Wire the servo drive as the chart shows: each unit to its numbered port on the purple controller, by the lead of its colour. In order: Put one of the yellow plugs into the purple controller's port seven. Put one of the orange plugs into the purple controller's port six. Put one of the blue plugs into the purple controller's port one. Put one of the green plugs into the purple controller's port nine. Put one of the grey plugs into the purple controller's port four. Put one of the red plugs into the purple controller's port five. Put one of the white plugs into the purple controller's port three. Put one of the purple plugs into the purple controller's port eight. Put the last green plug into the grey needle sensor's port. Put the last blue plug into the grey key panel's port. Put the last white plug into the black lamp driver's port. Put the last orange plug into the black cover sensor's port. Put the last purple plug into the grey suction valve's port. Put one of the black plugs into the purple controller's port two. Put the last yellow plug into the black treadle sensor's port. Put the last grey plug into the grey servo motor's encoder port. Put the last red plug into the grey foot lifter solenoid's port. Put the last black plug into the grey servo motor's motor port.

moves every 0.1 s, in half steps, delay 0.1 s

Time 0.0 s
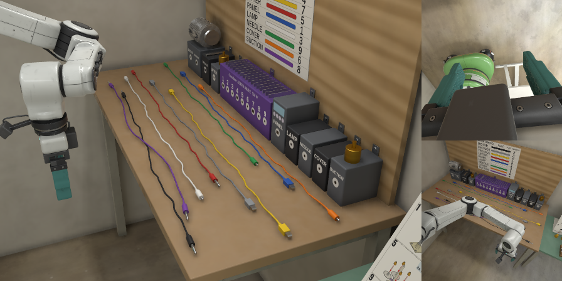C529 R425647464500600500536500407094e420595547

hold
B501500500
B503501500
R500500500 B507501500
B510502500
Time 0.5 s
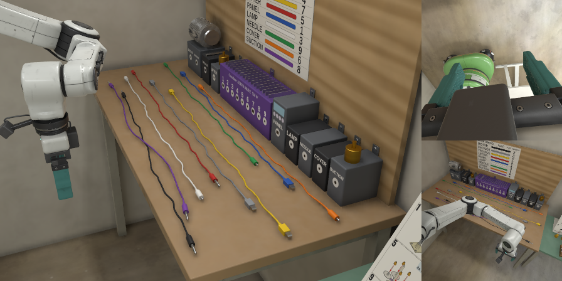C529 R426647465500600500536500407094e421595547

B513502500
B517503500
B520504500
B523504500
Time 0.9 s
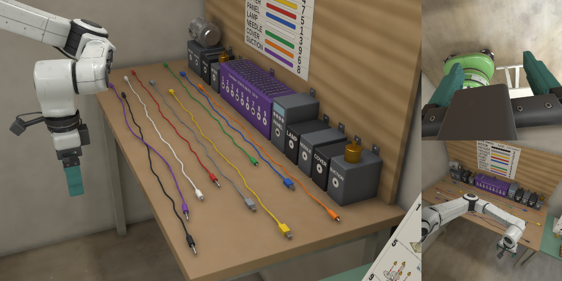C529 R431647468500600500536500407094e426595550

B525504500
B528504500
B531505500
B533506500
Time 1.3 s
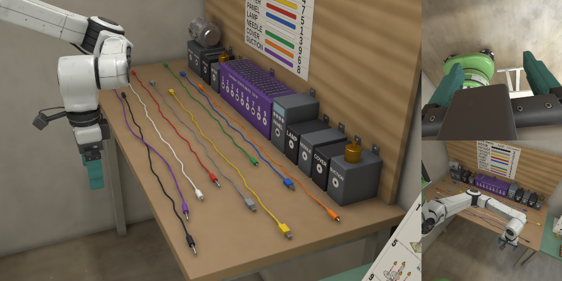C529 R440647473500600500536500407094e435595556

B535506500
B537506501
B538507501
B539507500
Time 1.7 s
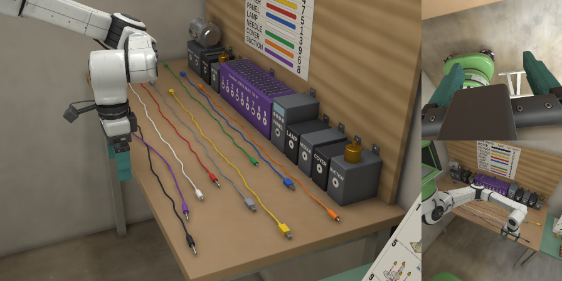C529 R455647483500600500536500407094e449595564

B540507500
B541507500
B542507500
B541507500
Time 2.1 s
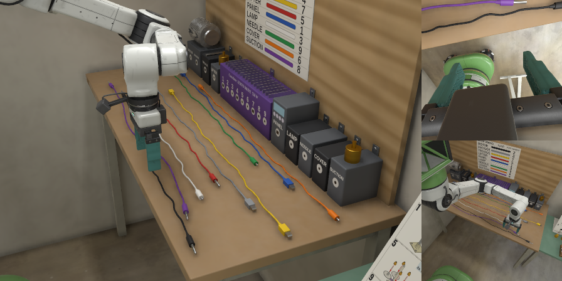C529 R470647492500600500536500407094e464595573

B541507500
B541507500
B540507500
B538507500
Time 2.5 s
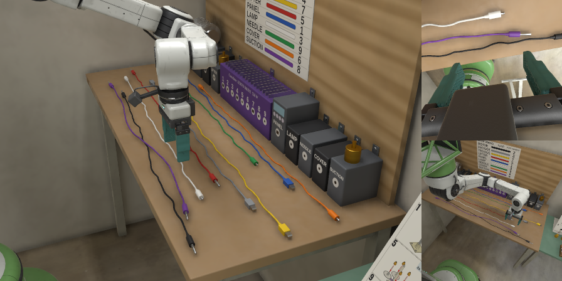C529 R486647501500600500536500407094e479595582

B537506501
B535506501
B533506500
B532506500
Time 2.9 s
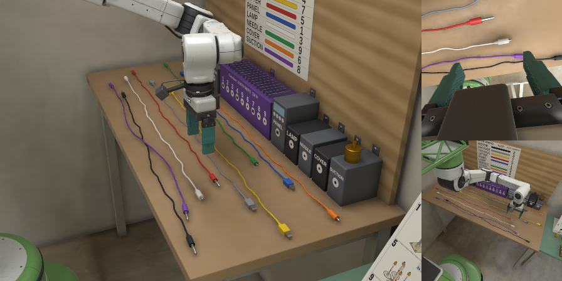C529 R500648510500600500536500407094e493595591

B529505500
B526504500
B524504500
B521504500
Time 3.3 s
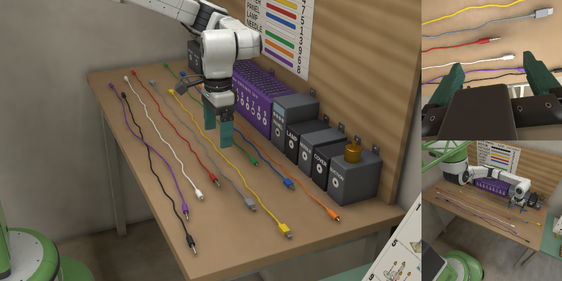C529 R510647516500600500536500407094e505595598

B518503500
B514502500
B511502500
B508502500
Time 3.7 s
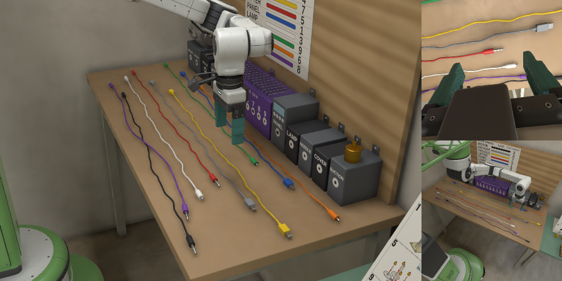C529 R517647520500600500536500407094e512595602

hold
hold
hold
hold
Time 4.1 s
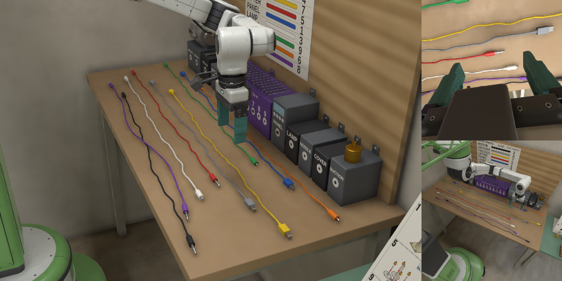C529 R518647521500600500536500407094e513595603

R507502485500512498460
R515506468498524498460
R521510458499532496460
R524510454497534495500
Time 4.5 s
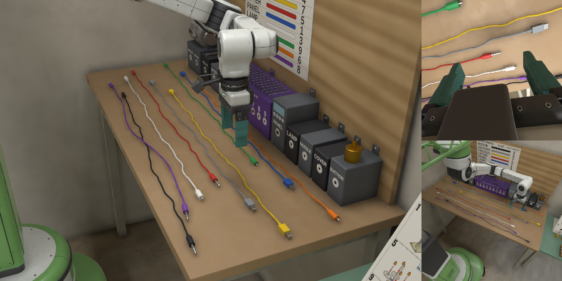C529 R520648517501600500526499403094e514594600

R525510452497536495500
R525510452497536495460e515484460
R525510452497538493460
R525510450497538493460
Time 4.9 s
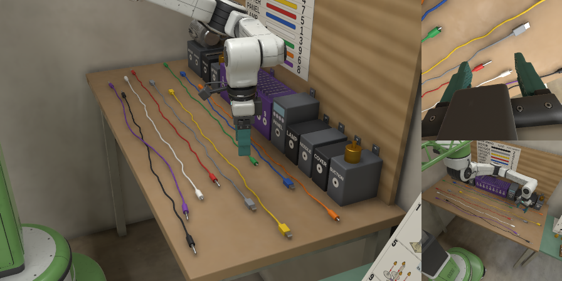C529 R525651507504600497499497400064e517592592

R525512450497536495467
R525510452497536495500
R524510454497536495500
R523512452497536495500
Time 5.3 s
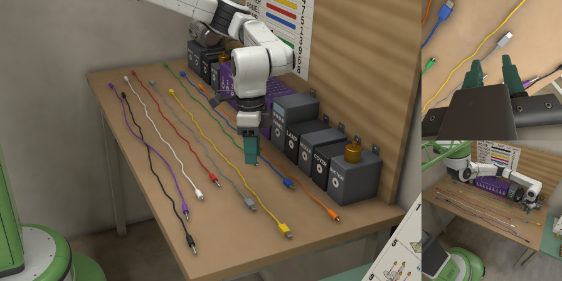C529 R530653496506600494472496404028e519590583

R523514452497536495500e505488458
R523514452497536493500
R522514454497536493500
R522516454497536495500
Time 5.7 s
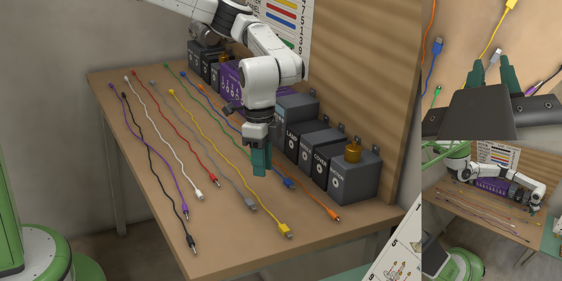C529 R535656486508599491448496415027e520588574

R524516454497536495500
R522518454497538495500
R520518453499538496500
R522520456497536493500
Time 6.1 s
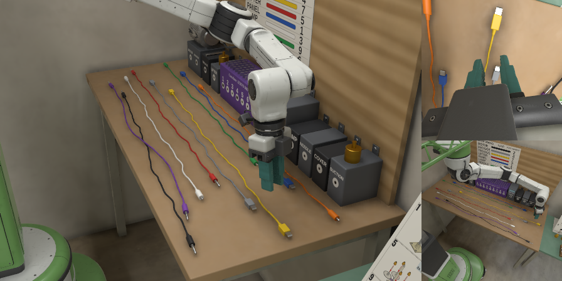C529 R540660476508599487427497432027e519588565

R522520456497536493500
R521522458497536495500
R519520459497534495500
R515518467499528496500
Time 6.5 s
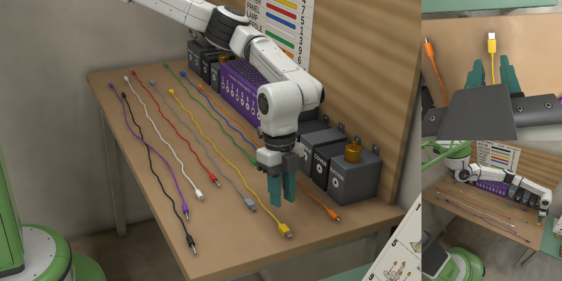C529 R545665467507598484412499453027e516589555

R509510479498516498500
hold
hold
hold
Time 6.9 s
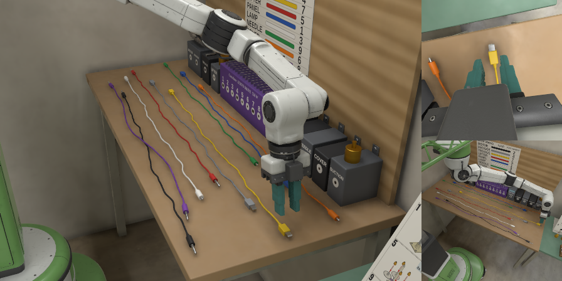C529 R546667464507598482407499463027e514590549

hold
R496520507500502500500e500504502
R493542513
R493552515500502500500
R494548511
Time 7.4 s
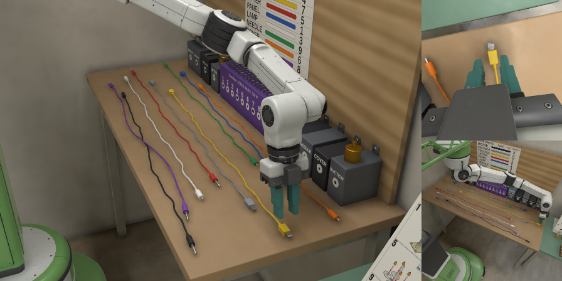C529 R546671465507598482407500463027e514591550

R497542505500502498500
R498536502
R500520500
hold
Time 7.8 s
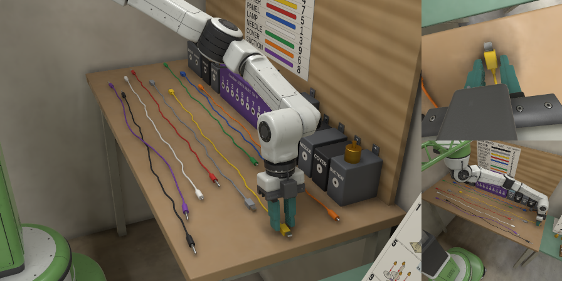C529 R545680466507598482406500465027e511596549

R498500500
hold
hold
R500498500500500500473
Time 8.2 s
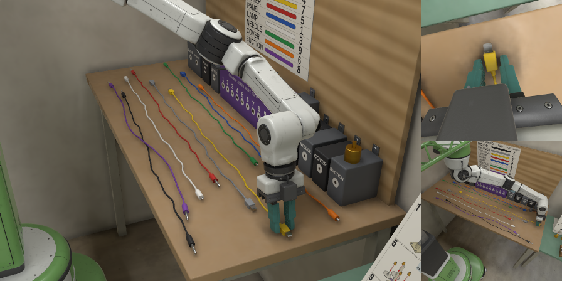C529 R545681466507598482406500465027e511596549

hold
hold
hold
hold
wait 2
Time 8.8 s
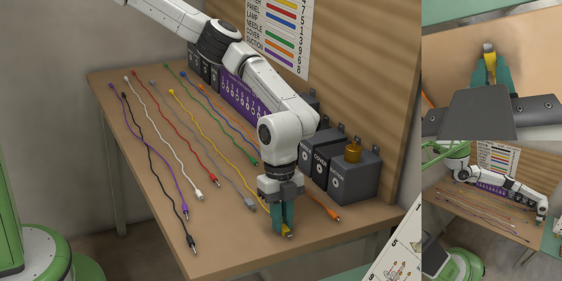C529 R545681466507598482406500465016e511596549

hold
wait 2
R499476504500498500500
R497450512500496500500
R492430535500482500500e533468563
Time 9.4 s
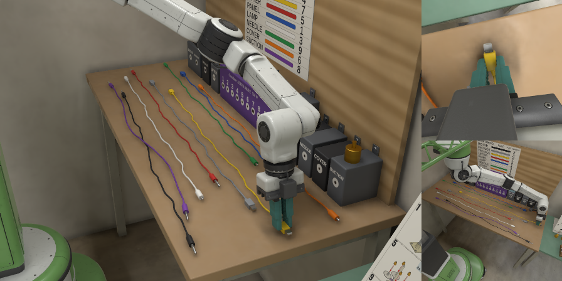C529 R545679467507598482407500464016e512596550

R487428561500470502500
R483434580500462502500
R479444588502460502500
R478456593502460500500e512484595
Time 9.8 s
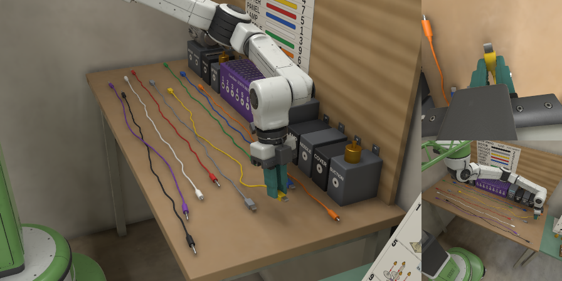C529 R543665478511598483415500447016e518590566

R479466598502462500500e506486595
R476480603502462502500e495498597
R475490607500460502500e485510599
R474496609500460502500e478510600
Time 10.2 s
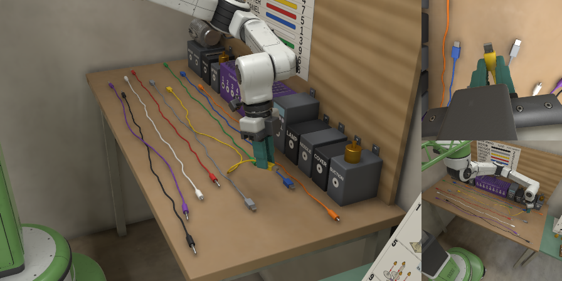C529 R537657500515598487435500424016e519588587

R474500611502460500500e473508596
R474500611502460500500e467508593
R474498609502460500500e461508594
R474498611500460502500e453508592
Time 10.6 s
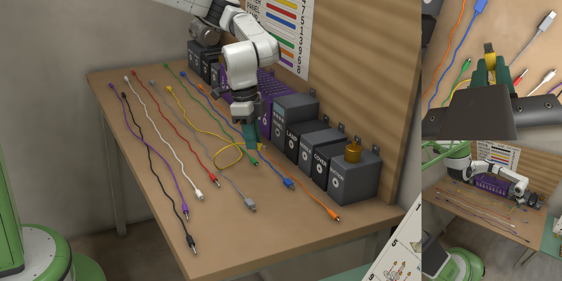C529 R532657523518598492460500408016e514590608

R472498611500460502500e447506593
R474500611502462500500e442504590
R474498609502462500500e439500583
R475498607500460500500e431500583
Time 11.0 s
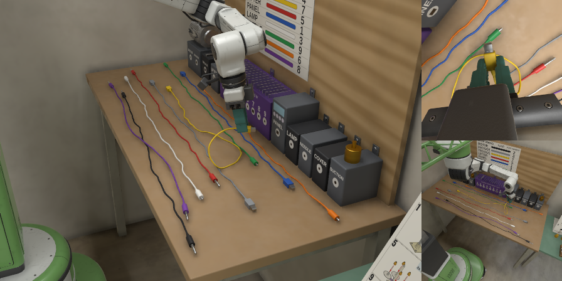C529 R527657547519598497487500401016e503592627

R475502607500460500500e426500578
R480514602502462502500e426502568
R490526592502462502500e429508552
R503546579500462500500e437518533
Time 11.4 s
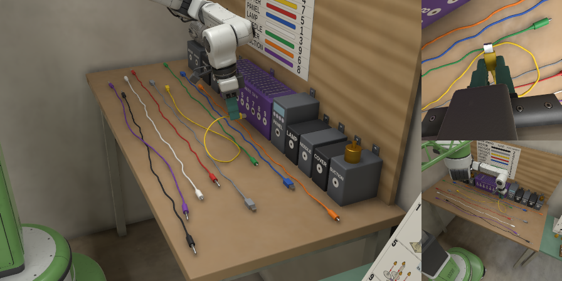C529 R522659568519598503516500401016e487592644

R513556564500466500500
R521546545500476500500
R525524528502488500500
R518508512
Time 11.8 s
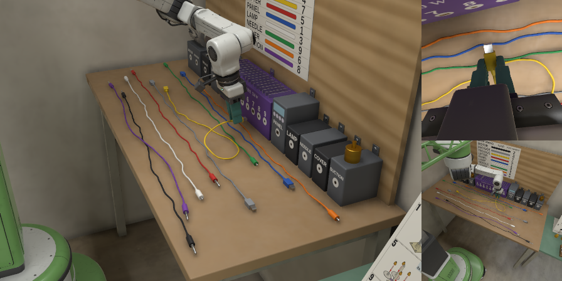C529 R524668580518598506535500406016e477596649

hold
R500500500
hold
hold
R502500519
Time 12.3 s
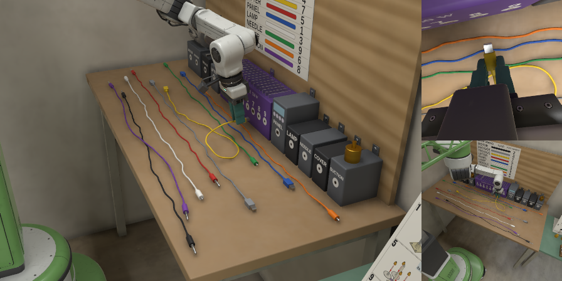C529 R527669582518598507537500407016e477596649

R502500537
R504500548498498500500
R504500548
R508500541e482484519
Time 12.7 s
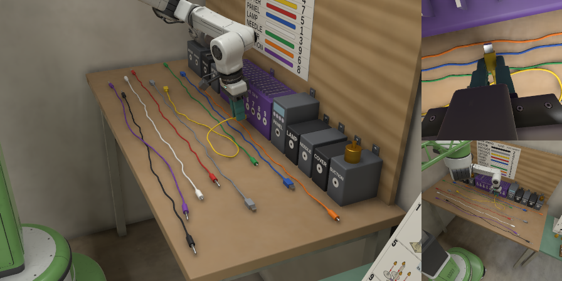C529 R527669589518598507537500407016e473595652

R511500527e495484511
R513500515e503492503
R514500509
R515500507
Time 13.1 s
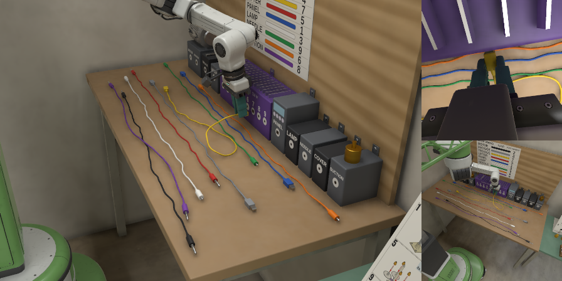C529 R530669594517598507537500407016e471592655

R517498508
R519498506502500498500
R527500510503500495500
R527500510
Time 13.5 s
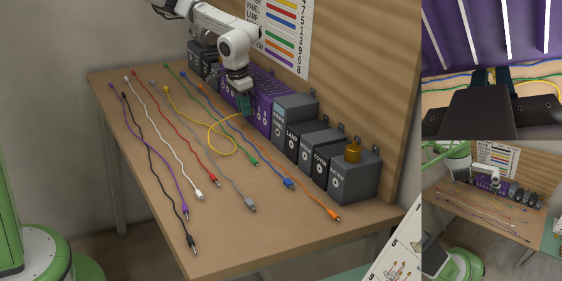C529 R533669596517598507538500407016e472592654

R530500513501500494500
R523500509
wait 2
R509500504501500494500
R500500500501500496500
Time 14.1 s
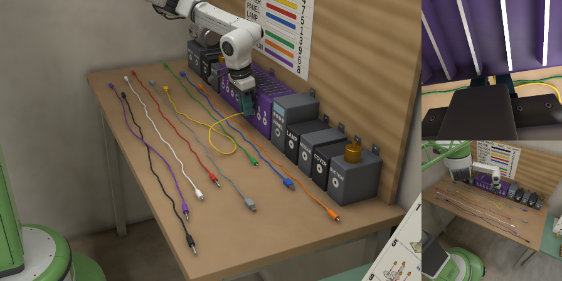C529 R534669596517598507537500407016e473592654

R496500499
hold
R498500500500500500500
hold
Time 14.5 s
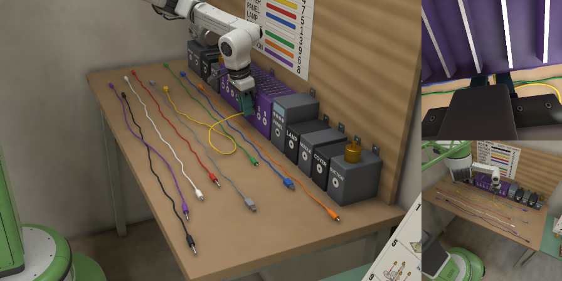C529 R534669596518598507537500407016e472592654

hold
R498500500500500500510
R498500500500500500508
hold
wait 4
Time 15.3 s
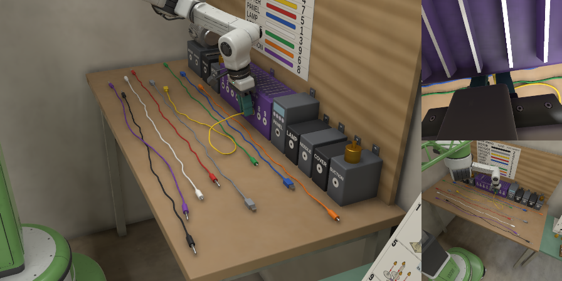C529 R534669596518598507537500407019e472592654

hold
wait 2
R492478498
R482458498500498500500e495476513
R463450510498486500500e475476523
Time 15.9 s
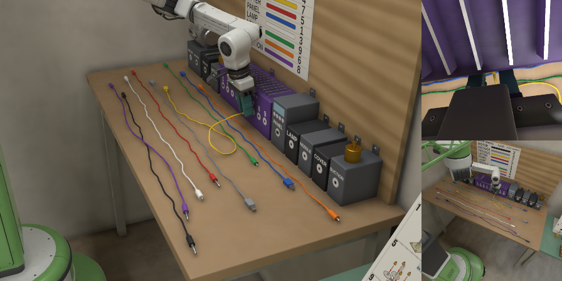C529 R533668596518598507537500407024e471592655

R445456525497472497500e447486529
R440466540497464495500
R444474551497462495500
R450484559497462497500
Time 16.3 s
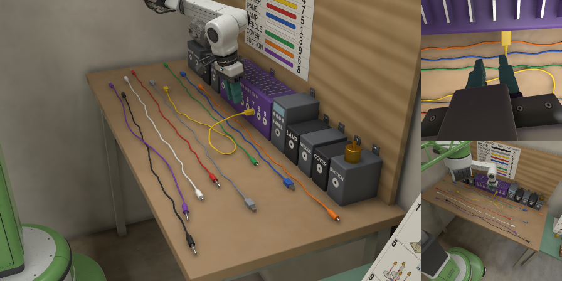C529 R523658601519598509552497415024e462588660

R457490564495462497500e414496520
R462498572495462495500e413492516
R465500578497462495500e410496511
R466500581497462495500e413498504
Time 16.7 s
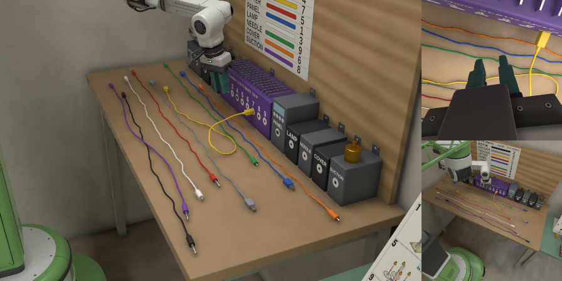C529 R514656614520598510573493433024e443587665

R468500583497462495500e416498500
R468502583497462495500e419496497
R468504583497462497500e426498494
R470506581495462497500e433500489
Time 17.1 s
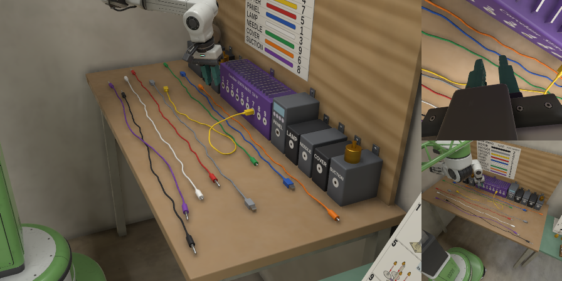C529 R507657631520597514589488456024e425587665

R474508582495460495500e439504487
R476510583497462495500e448506487
R478514583497462495500e458508487
R482516584497462495500
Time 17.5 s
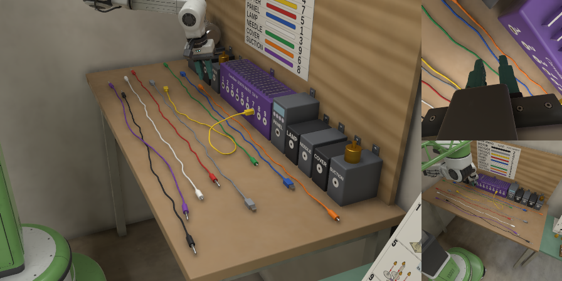C529 R501658649518597515597484482024e412588663

R484518583497462495500
R488522581497462495500
R490524582497462495500
R493520570497468495500e499512494
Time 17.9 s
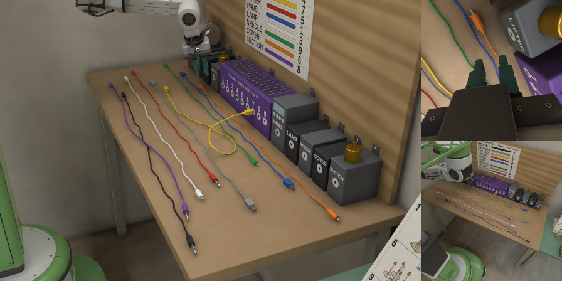C529 R498662667517597518598481511024e406591660

R493516552498476498500
R496508528500486498500
hold
hold
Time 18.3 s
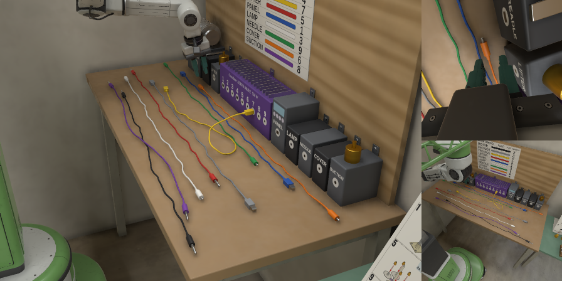C529 R497666678516597519594479528024e407593659

hold
hold
R500520502500496500494
R502540502500490500500
